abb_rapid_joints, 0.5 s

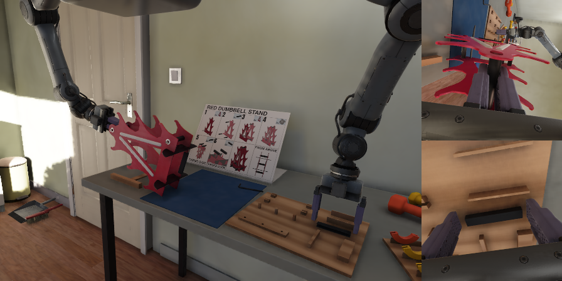R joints 48 53 -103 74 -46 -8 -68, 327 -413 28, -14 1 -99, -3 -100 -1, 94. L joints 41 76 -119 88 25 57 -55, 242 335 193, 19 -94 -30, 0 -31 95, 14. Torso joints 650. Base. Camera -415 -477 400, 82 52 -24, 54 -84 4
T_ROB_R: MoveAbsJ [48.5,52.8,-102.6,74.3,-46.3,-8.5,-67.9], vmax, fine, tool0;
T_ROB_R: g_MoveTo 93.9;
T_ROB_L: MoveAbsJ [40.8,75.6,-119.3,88.0,25.0,56.9,-54.8], vmax, fine, tool0;
T_ROB_L: g_MoveTo 14.5;
Set_torso [649.8];
Set_base [0.0,0.0,0.0];

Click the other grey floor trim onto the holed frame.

T_ROB_R: MoveAbsJ [47.7,51.9,-102.8,72.5,-45.5,-8.0,-68.4], vmax, fine, tool0;
T_ROB_R: g_MoveTo 77.9;
T_ROB_L: MoveAbsJ [40.7,75.6,-119.3,88.1,25.1,56.8,-54.7], vmax, fine, tool0;
T_ROB_L: g_MoveTo 0.0;
